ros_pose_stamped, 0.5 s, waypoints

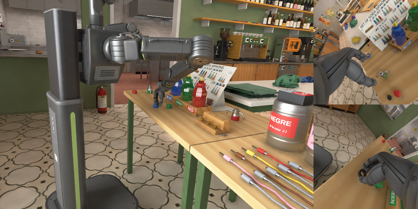R 375 -88 799, 0 0 -100, 9 100 0, 17, tips 12 23 105, 20 53 106, 5 52 105, -8 34 52, -17 33 46. L 543 301 1052, 0 0 -100, -93 36 0, 63, tips 13 -2 105, 20 -77 105, 5 -77 105, -8 -34 55, -18 -33 50. Base. Camera -359 -973 1123, 61 75 -28, 78 -62 5
right_pose: {position: {x: 0.3748, y: -0.0883, z: 0.7993}, orientation: {x: 0.047, y: 0.999, z: -0.001, w: 0.001}}
right_gripper: {position: 0.0169}
right_thumb: {thumb_x: 0.0120, thumb_y: 0.0229, thumb_z: 0.1045}
right_index: {index_x: 0.0204, index_y: 0.0526, index_z: 0.1059}
right_middle: {middle_x: 0.0053, middle_y: 0.0522, middle_z: 0.1050}
right_ring: {ring_x: -0.0082, ring_y: 0.0336, ring_z: 0.0517}
right_little: {little_x: -0.0172, little_y: 0.0328, little_z: 0.0464}
left_pose: {position: {x: 0.5432, y: 0.3013, z: 1.0517}, orientation: {x: 0.566, y: -0.825, z: -0.002, w: 0.002}}
left_gripper: {position: 0.0629}
left_thumb: {thumb_x: 0.0132, thumb_y: -0.0017, thumb_z: 0.1047}
left_index: {index_x: 0.0201, index_y: -0.0772, index_z: 0.1054}
left_middle: {middle_x: 0.0054, middle_y: -0.0772, middle_z: 0.1055}
left_ring: {ring_x: -0.0080, ring_y: -0.0340, ring_z: 0.0550}
left_little: {little_x: -0.0176, little_y: -0.0328, little_z: 0.0498}
base: {forward: 0.0000, left: 0.0000, turn_left: 0.000}

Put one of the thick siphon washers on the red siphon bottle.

right_pose: {position: {x: 0.4481, y: -0.1420, z: 0.8855}, orientation: {x: 0.079, y: 0.997, z: 0.000, w: 0.000}}
right_gripper: {position: 0.0022}
right_thumb: {thumb_x: 0.0147, thumb_y: 0.0368, thumb_z: 0.1006}
right_index: {index_x: 0.0189, index_y: 0.0439, index_z: 0.1030}
right_middle: {middle_x: 0.0051, middle_y: 0.0475, middle_z: 0.1031}
right_ring: {ring_x: -0.0080, ring_y: 0.0345, ring_z: 0.0481}
right_little: {little_x: -0.0176, little_y: 0.0339, little_z: 0.0439}
left_pose: {position: {x: 0.5432, y: 0.3009, z: 1.0518}, orientation: {x: 0.566, y: -0.825, z: -0.002, w: 0.001}}
left_thumb: {thumb_x: 0.0131, thumb_y: -0.0019, thumb_z: 0.1047}
left_index: {index_x: 0.0201, index_y: -0.0773, index_z: 0.1053}
left_middle: {middle_x: 0.0054, middle_y: -0.0774, middle_z: 0.1055}
left_little: {little_x: -0.0174, little_y: -0.0329, little_z: 0.0499}
base: {forward: 0.0001, left: 0.0000, turn_left: 0.000}
